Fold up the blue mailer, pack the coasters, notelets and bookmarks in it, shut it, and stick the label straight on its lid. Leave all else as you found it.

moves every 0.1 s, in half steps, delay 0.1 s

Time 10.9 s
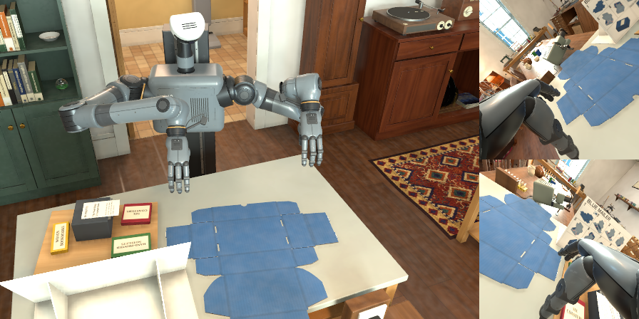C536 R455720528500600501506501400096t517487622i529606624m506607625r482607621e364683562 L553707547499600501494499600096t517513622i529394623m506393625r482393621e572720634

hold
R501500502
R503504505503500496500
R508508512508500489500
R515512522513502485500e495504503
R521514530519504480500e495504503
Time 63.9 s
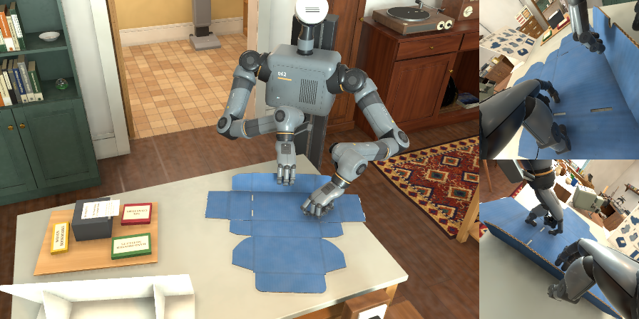C536 R545745562500600504497504400040t517519623i526575624m506575625r485575621e490739641 L567759528500600500590500544027t517484608i527424609m506456575r487460567e649731600

R510492475463500502500 L503520501
R509494472465500501500e481504516 L503520501t500499500
R504496463473500500500
R502496453482500500500 Li500501501
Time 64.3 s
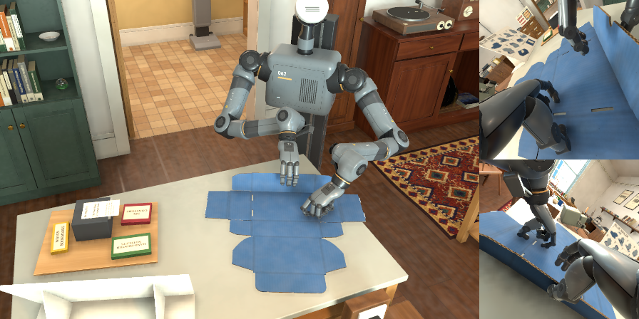C536 R547742554499597477497477403041t517517623i526575624m506575625r485575621e487740643 L567759528500600500590501544027t517483607i527423608m506456575r487460567e649731600

R498502445
R498512445 Li500501502
R498524450t501503500
R498534454t501505500 Lt501500501
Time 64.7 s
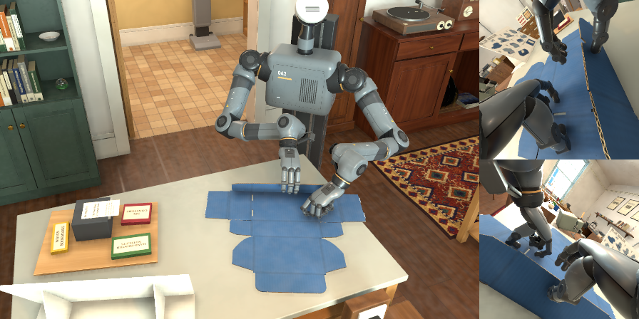C536 R547744544499597476497476403043t516515624i526575624m506575625r485575621e489737639 L567759528499600499590501544026t517483607i527424608m506456575r487460567e649731600

R497542461496500500500 Li500501502
R497548470494500501500t501508500 Lt501501501
R496550478496500500500t502513500
R494548483t503516500
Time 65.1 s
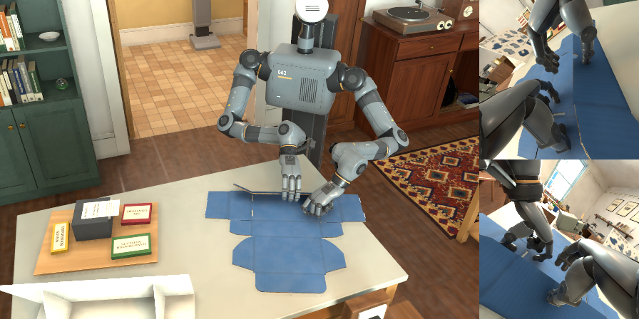C536 R547746540500596474497474404050t514509623i526575624m506575625r485575621e491737638 L567759529499600499590501545026t518483608i527425609m506456575r487460567e649731601

Rt504518499 Lt500501501
Rt505520499
Rt506521499
Rt507523498 Li500499502
Rt507524498
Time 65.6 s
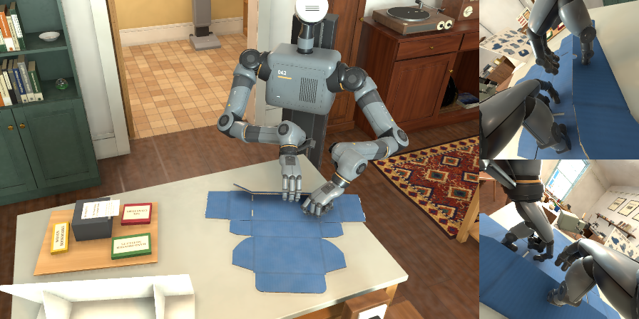C536 R548747540500597475498475403048t514510623i526575624m506575625r485575621e491737638 L567759529499600499590501545026t518483608i527425609m506456575r487460567e649731601

Rt507526498
Rt508527497 Li500499501
Rt508528497
Rt508526496 Lt500502500i500498501
R494542483
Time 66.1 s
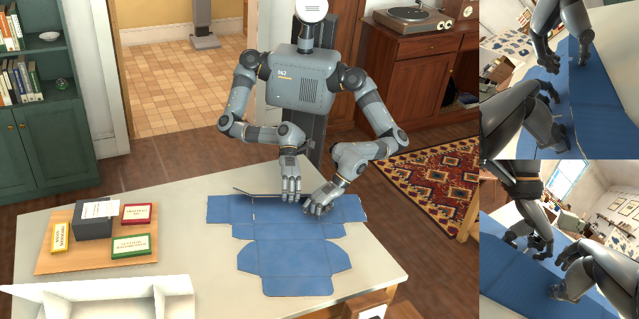C536 R547747540500597475498475403035t516524623i526575624m506575625r485575621e491737638 L567759529499600499589501545026t517483608i527425609m506456575r487460567e649731600

Rt507516497
Rt506509499 Lt501501501i500497502
Rt505504500
Rt505500501 Li500497502
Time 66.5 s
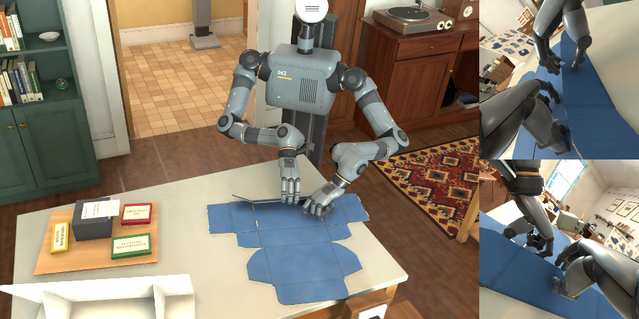C536 R547748539500596473498473404026t519533621i526575624m506575625r485575621e490738639 L567759529500600499590501545027t516484607i527425609m506456575r487460567e649731600

Rt504498501 Li500496502
Rt504495502 Lt502500501
Rt503493502
Rt503490503
Rt503488503 Lt502500501i500496502
R501530493503502501500t503486503
R500516500512502501500t502485503
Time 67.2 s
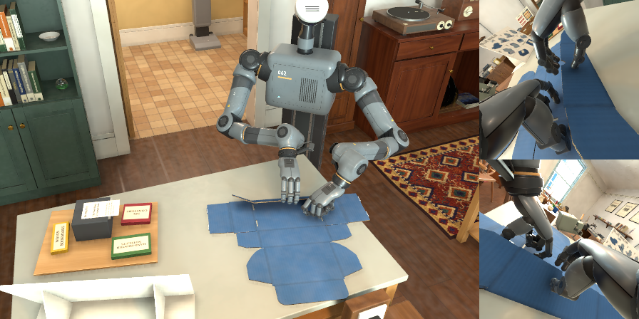C536 R547748539500596472497472404029t519530622i526575624m506575625r485575621e490737639 L567759529500600499590501544026t517483608i527425609m506456575r487460567e649731600

R501500511518502500500t502484503 Li500495502
R502482519515500499500t500489501
R502476528513500500500t499494500e495490494
R498482534513500500500t499499499
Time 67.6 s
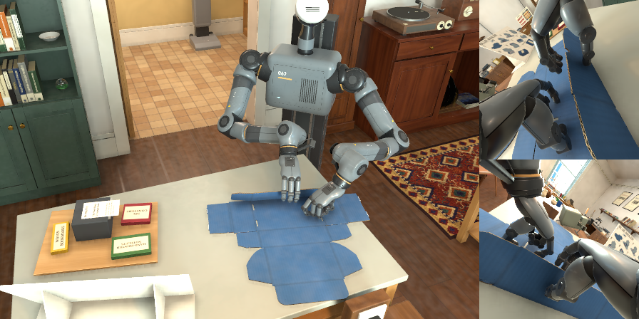C536 R547746543500599483497483401046t520512625i526575624m506575625r485575621e491736637 L567759528499600500590501544026t518483607i527424609m506456575r487460567e649731600

R494490538517500499500t498504499
R492498539521500499500t497507499
R489504538522500500500 Lt500501501
R487508537524500500500
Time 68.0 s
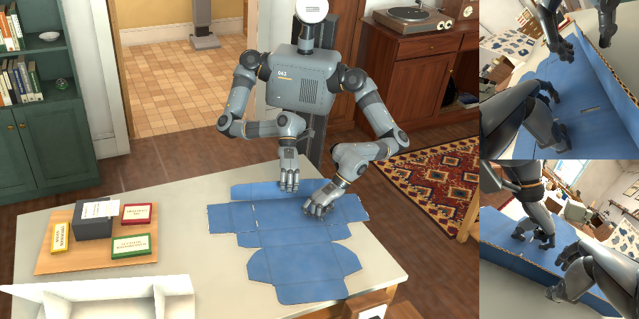C536 R546744553500600498497498400041t517517624i526575624m506575625r485575621e490736638 L567759528499600500590501544026t518483607i527424609m506456575r487460567e649731600

R488510535522500500500
R492506521513500500500t500501500
Li500494503
Rr500500501 Lt499500502
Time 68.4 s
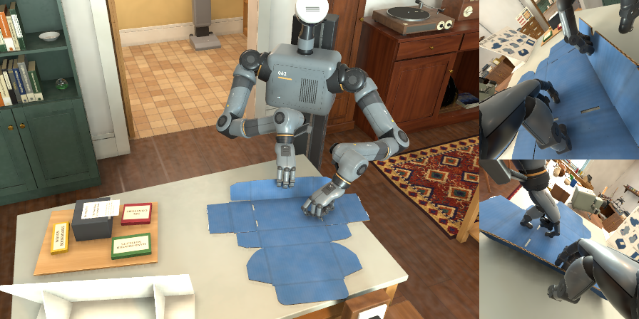C536 R544745559500600508497508400040t517518624i526575624m506575625r485575621e490737638 L567759528499600500590501544026t518484607i527425608m506456575r487460567e649731600

hold
R499504494502498499500
R492504479502492499500r500499500
R485502465500484500500
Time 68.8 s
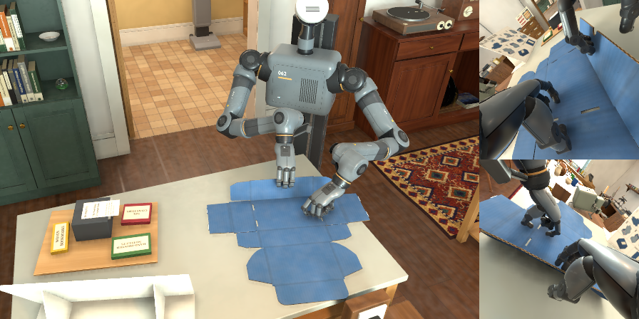C536 R543745557500600509501509400040t517518624i526575624m506575625r485575621e490736638 L567759528499600500590501544027t518484608i527424609m506456575r487460567e649731600

R485502459500480500500 Lt499500501
R486504460500482500500
R491504476500488500500
hold
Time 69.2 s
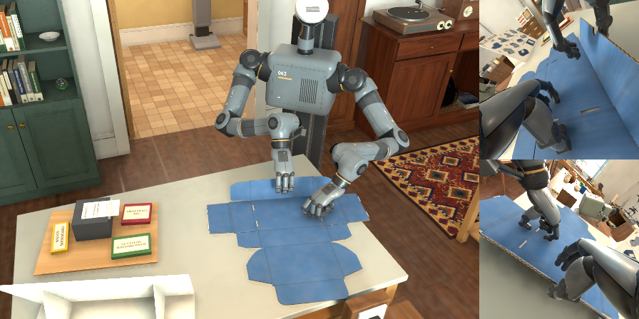C536 R541745551499600509513509401040t517518624i526575624m506575625r485575621e488733636 L567759528499600500590501544027t518484608i527424609m506456575r487460567e649731600

R498502496
R498502496
R500502496497500499500
R514498498486500498500 L500524500t498500501
R530494497474500497500 L500526500i500494503
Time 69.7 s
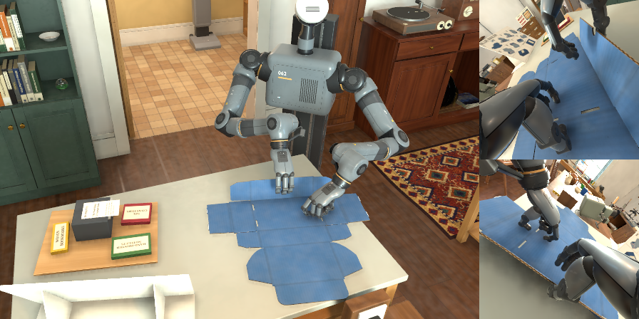C536 R541744551499600506513506401040t517518624i526575624m506575625r485575621e488734637 L567759528499600500590501544027t518484608i527424609m506456575r487460567e649731600

R531490490471500496500 L500528500
R522488481474500497500
R511490468479500497500
R503492456483500497500
